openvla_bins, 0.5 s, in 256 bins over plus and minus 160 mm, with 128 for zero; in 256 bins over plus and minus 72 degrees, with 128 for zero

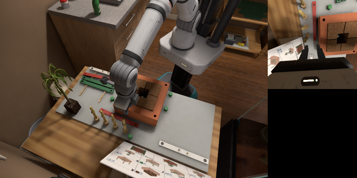R -27 82 655, 2 57 82, 37 -77 52, 29. Camera 797, -1 -57 -82

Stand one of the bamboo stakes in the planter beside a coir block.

115 151 130 127 128 128 66
